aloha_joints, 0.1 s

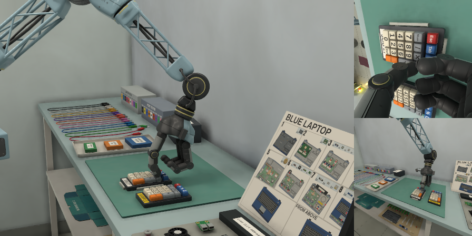R joints 23 45 -16 93 2 67 -23, 542 -369 54, -42 11 -90, 87 -23 -43, 0, tips 0 -2 176, 30 14 132, 0 15 132, -30 14 132. Torso joints 438. Camera -206 -1581 561, 54 81 -24, 83 -56 -1
[0.398, 0.779, -0.275, 1.631, 0.037, 1.176, -0.395, 0.00, 0.000, -0.002, 0.176, 0.030, 0.014, 0.132, 0.000, 0.015, 0.132, -0.030, 0.014, 0.132, 0.438]

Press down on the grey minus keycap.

[0.397, 0.777, -0.275, 1.636, 0.037, 1.167, -0.395, 0.00, 0.000, 0.002, 0.176, 0.030, 0.014, 0.132, 0.000, 0.015, 0.132, -0.030, 0.015, 0.133, 0.437]
